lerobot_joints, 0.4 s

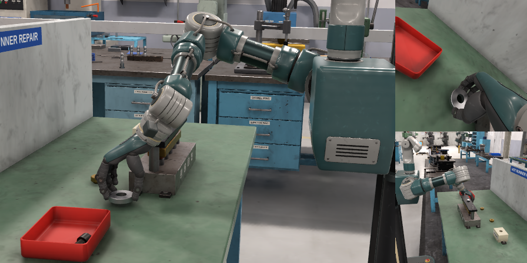R joints 108 9 -114 106 63 -70 106, 508 109 25, -1 1 -100, 100 0 -1, 46, tips 15 18 124, 21 78 126, 4 79 125, -12 73 122, -28 75 109. Torso joints 573. Base. Camera 172 1201 450, 15 -96 -24, -99 -16 2
{"j1.pos": 108.2, "j2.pos": 9.1, "j3.pos": -114.0, "j4.pos": 106.1, "j5.pos": 63.5, "j6.pos": -70.4, "j7.pos": 105.8, "grip.pos": 47, "thumb_x.pos": 15.0, "thumb_y.pos": 17.8, "thumb_z.pos": 124.4, "index_x.pos": 21.2, "index_y.pos": 78.1, "index_z.pos": 125.7, "middle_x.pos": 3.9, "middle_y.pos": 78.8, "middle_z.pos": 125.2, "ring_x.pos": -12.2, "ring_y.pos": 72.9, "ring_z.pos": 121.9, "little_x.pos": -27.8, "little_y.pos": 74.7, "little_z.pos": 109.2, "t1.pos": 572.6, "forward.pos": 0.0, "left.pos": 0.0, "turn_left.pos": 0.0}

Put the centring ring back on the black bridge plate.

{"j1.pos": 117.4, "j2.pos": 14.9, "j3.pos": -107.6, "j4.pos": 108.8, "j5.pos": 74.5, "j6.pos": -73.8, "j7.pos": 97.7, "grip.pos": 32, "thumb_x.pos": 17.0, "thumb_y.pos": 44.4, "thumb_z.pos": 118.2, "index_x.pos": 20.2, "index_y.pos": 59.5, "index_z.pos": 122.4, "middle_x.pos": 4.6, "middle_y.pos": 68.3, "middle_z.pos": 122.9, "ring_x.pos": -12.1, "ring_y.pos": 72.4, "ring_z.pos": 121.8, "little_x.pos": -27.7, "little_y.pos": 74.6, "little_z.pos": 109.2, "t1.pos": 573.2, "forward.pos": 0.0, "left.pos": 0.0, "turn_left.pos": 0.0}
